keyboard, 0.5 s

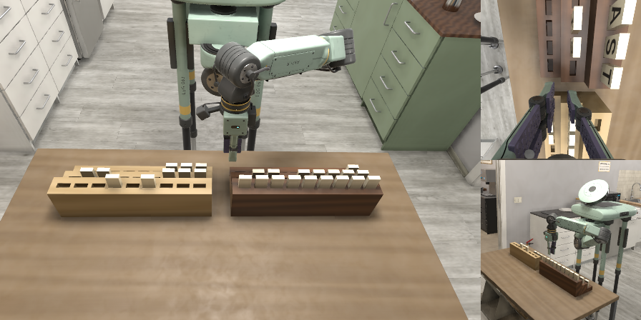R 20 594 567, 1 100 0, 5 0 -100, 18. Base. Camera 742, 5 74 67, 100 -7 0

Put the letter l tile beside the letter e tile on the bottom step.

> a118 r10 s14
